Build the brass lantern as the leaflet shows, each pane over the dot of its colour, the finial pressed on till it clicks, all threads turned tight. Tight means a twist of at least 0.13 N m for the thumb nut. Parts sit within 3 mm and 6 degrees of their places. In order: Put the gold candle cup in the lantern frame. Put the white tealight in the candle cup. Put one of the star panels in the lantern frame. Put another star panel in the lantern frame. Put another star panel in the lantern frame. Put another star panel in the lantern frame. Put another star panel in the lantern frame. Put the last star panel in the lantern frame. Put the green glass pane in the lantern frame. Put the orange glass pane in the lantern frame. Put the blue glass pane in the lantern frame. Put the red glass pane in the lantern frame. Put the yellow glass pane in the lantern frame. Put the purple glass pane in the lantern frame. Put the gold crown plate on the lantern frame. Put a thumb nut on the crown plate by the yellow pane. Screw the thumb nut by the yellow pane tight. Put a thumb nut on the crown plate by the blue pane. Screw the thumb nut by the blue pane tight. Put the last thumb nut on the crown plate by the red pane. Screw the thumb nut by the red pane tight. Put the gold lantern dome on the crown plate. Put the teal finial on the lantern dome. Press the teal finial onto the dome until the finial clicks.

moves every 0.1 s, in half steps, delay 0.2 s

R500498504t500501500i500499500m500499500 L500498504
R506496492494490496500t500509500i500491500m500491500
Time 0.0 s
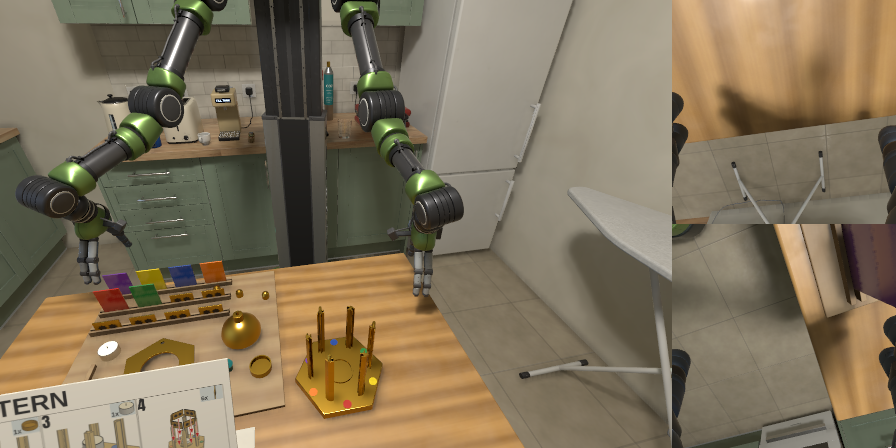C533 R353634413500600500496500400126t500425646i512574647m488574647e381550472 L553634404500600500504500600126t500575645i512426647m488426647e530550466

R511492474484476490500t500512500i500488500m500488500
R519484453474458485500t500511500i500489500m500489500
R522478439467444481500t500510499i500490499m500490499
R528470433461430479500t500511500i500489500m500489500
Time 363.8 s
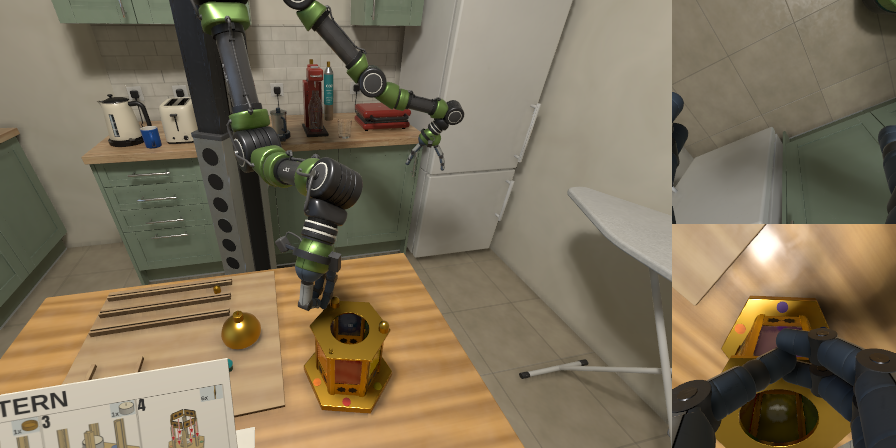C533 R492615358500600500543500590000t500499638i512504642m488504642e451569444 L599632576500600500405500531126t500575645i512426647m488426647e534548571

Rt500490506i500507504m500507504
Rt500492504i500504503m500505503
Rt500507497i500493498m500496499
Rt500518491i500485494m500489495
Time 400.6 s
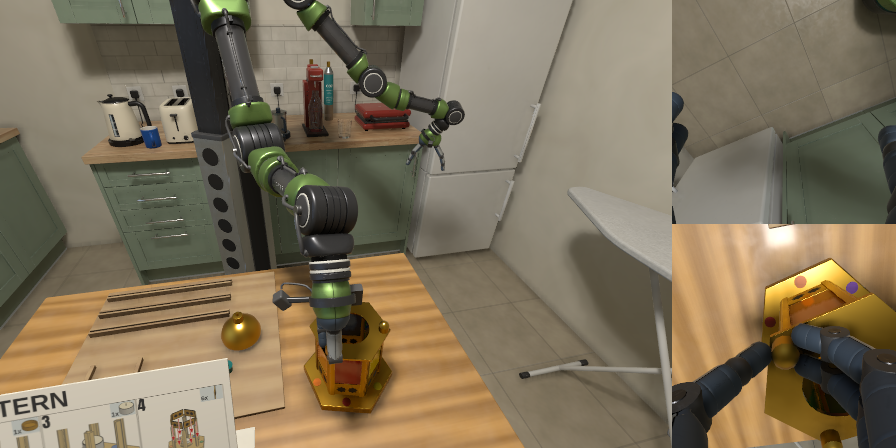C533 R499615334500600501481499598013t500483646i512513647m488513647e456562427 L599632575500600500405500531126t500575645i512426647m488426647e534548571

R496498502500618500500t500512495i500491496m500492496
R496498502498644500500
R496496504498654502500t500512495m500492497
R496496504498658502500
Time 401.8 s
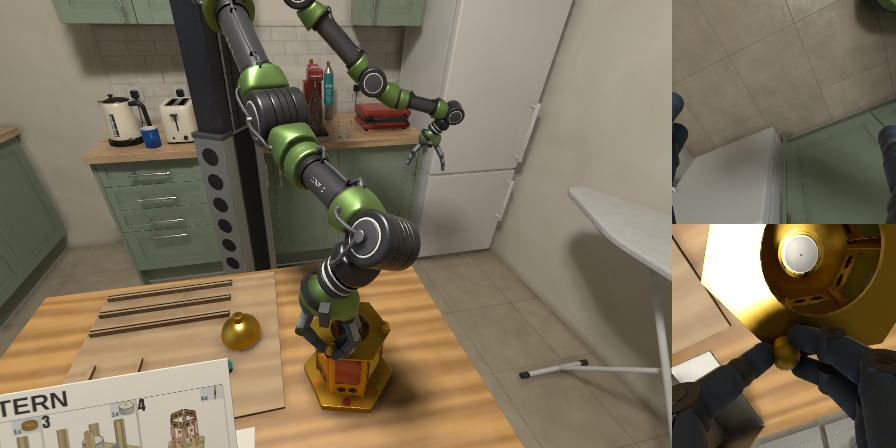C533 R499615334501600499598499479009t500485645i512511645m488511646e472539404 L599632575500600500405500531126t500575645i512426647m488426647e534548571

Rt500498500i500504500m500503500
Rt500498500m500503500
hold
Ri500502500m500502500
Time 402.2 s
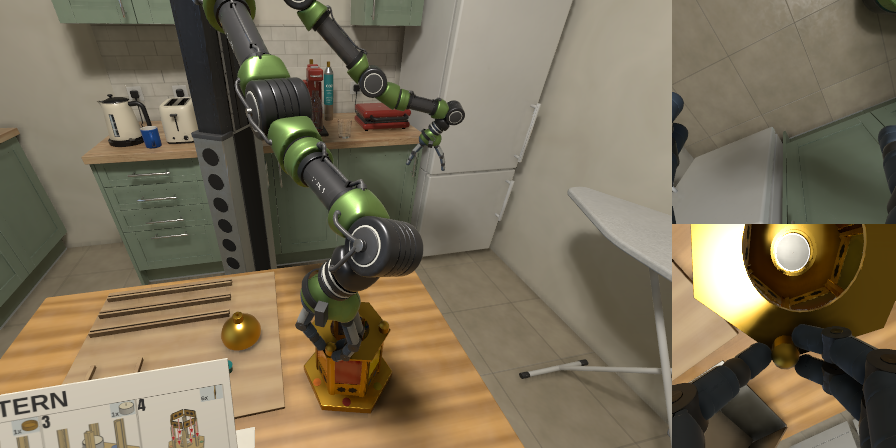C533 R499615334500600500595500469015t500483645i512515646m488515646e473534400 L599632575500600500405500531126t500575645i512426647m488426647e533548571

Rt500499501i500503501m500502501
Rt500499501m500502501
R498496506t500499501m500502501
Rt500499500
Ri500501500
Rm500501500
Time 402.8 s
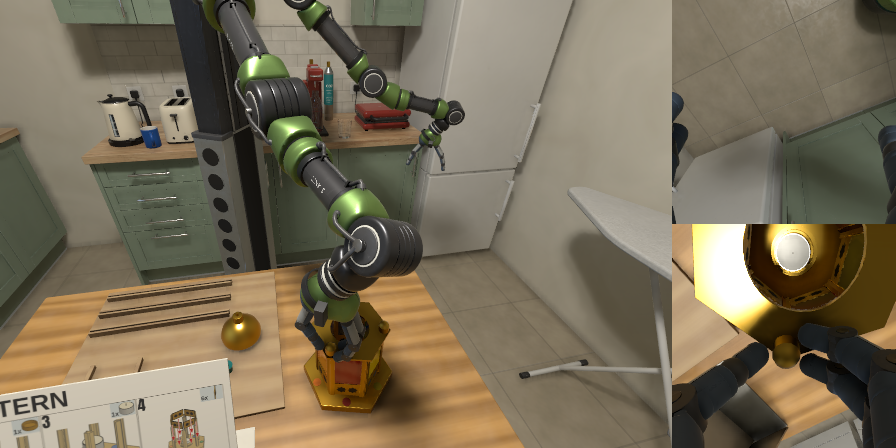C533 R499615334500600500595500468020t500481646i512518646m488518647e473534400 L599632575500600500405500531126t500575645i512426647m488426647e534548571

hold
hold
R498498502500452500500
R496498502500404500500
R496498502500362500500
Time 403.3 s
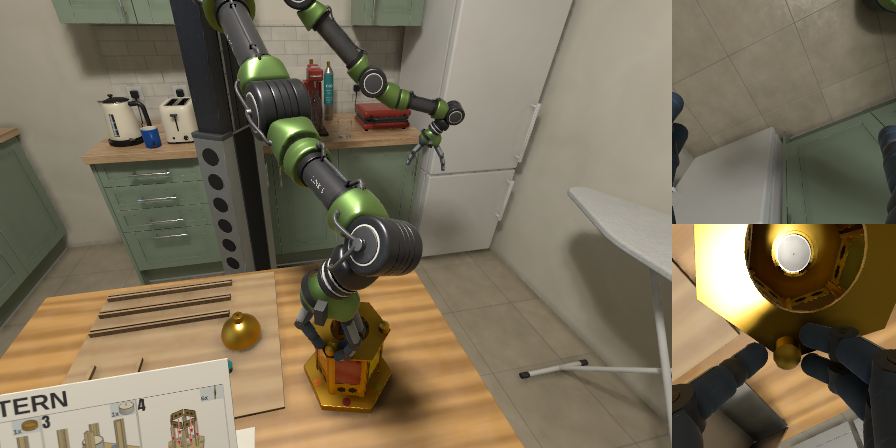C533 R499615334500600500596500472022t500480645i512519646m488519647e473535401 L599632575500600500405500531126t500575645i512426647m488426647e533548571

R494496502498348500500
R496496502498342500500
R496496502498342502500
R498496502498342502500
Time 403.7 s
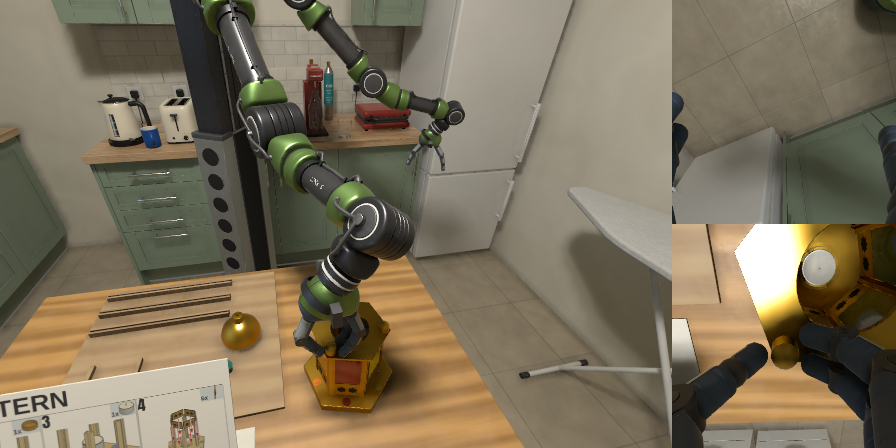C533 R499615334501600501588498547022t500480645i512519646m488519647e467551415 L599632575500600500405500531126t500575645i512426647m488426647e533548571

R498498500498342500500t500504500i500496500m500496500
R498498500498344500500t500505500m500495500
R498496498496352498500t500502500i500495500m500495500
R498496498496392498500t500499500i500495500m500495500
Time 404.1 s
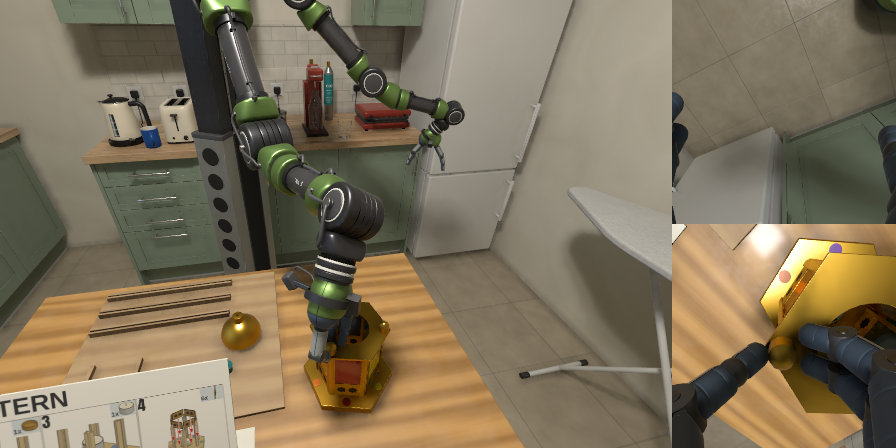C533 R499615334500600502521498598017t500482646i512517646m488516647e459560425 L599632575500600500405500531126t500575645i512426647m488426647e534548571

R498496498496444498500i500495500m500496500
R498498502498518500500t500504499i500499499m500498499
R496498502500578500500t500510497i500497498m500495498
R496498502500622500500t500513495i500494497m500492496
